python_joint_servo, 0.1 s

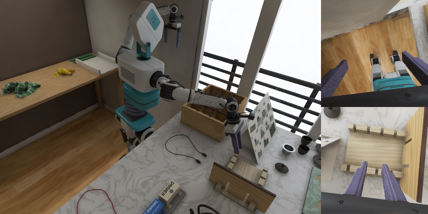R joints 58 137 -76 86 103 -64 32, 74 -800 197, 9 -37 -93, -98 -21 -1, 34. L joints 149 12 -121 65 147 -104 44, 429 96 434, 0 0 -100, 0 -100 0, 128. Torso joints 399. Base. Camera -735 -1066 982, 55 60 -59, 75 -66 4
right.servo_j([1.005, 2.396, -1.318, 1.501, 1.794, -1.115, 0.551])
right.gripper.move(0.034)
left.servo_j([2.603, 0.209, -2.109, 1.139, 2.561, -1.822, 0.773])
left.gripper.move(0.128)
torso.move(0.399)
base.move(0.000, 0.000, 0.000)

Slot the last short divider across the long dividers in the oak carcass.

right.servo_j([1.054, 2.346, -1.360, 1.301, 1.814, -1.129, 0.378])
